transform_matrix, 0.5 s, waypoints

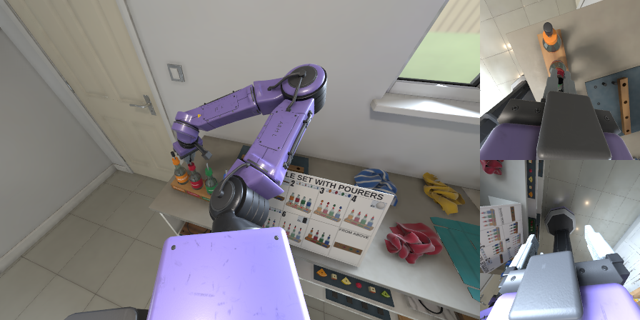R 484 -74 432, 0 0 -100, 0 -100 0, 94. L -113 566 229, -22 26 -94, 77 64 0, 13. Base. Head 85 46. Camera 58 79 703, 6 70 -72, 100 -9 0
right matrix: 1.000 -0.002 0.000 0.484 -0.002 -1.000 0.001 -0.074 0.000 -0.001 -1.000 0.432; gripper: 0.094
left matrix: -0.604 0.765 -0.223 -0.113 0.720 0.644 0.260 0.566 0.343 -0.003 -0.939 0.229; gripper: 0.013
base: 0.000 0.000 0.000
head: 1.483 0.799

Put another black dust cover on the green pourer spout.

right matrix: 1.000 -0.002 0.000 0.483 -0.002 -1.000 0.000 -0.073 0.000 0.000 -1.000 0.433
left matrix: -0.604 0.765 -0.223 -0.114 0.720 0.644 0.260 0.566 0.343 -0.004 -0.940 0.227; gripper: 0.030
head: 1.481 0.798
